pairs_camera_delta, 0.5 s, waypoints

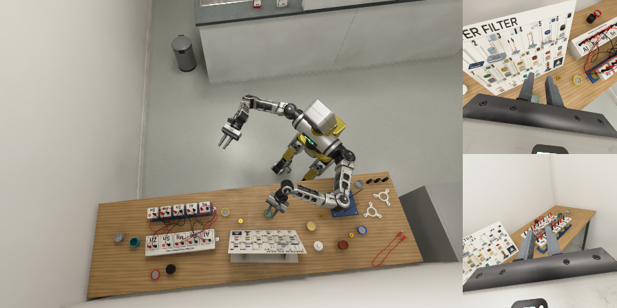R -53 -49 1425, -56 81 -15, -81 -51 28, 23. L 213 335 1355, -33 79 51, -81 -52 28, 23. Base. Camera 2467, -5 -42 -91

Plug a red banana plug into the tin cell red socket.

R: position x=+0 y=+0 z=+0 | L: position x=+0 y=+0 z=+0 rotation rx=+0.0 ry=+0.0 rz=-0.1 | base forward=+0 left=+0 turn_left=+15.8
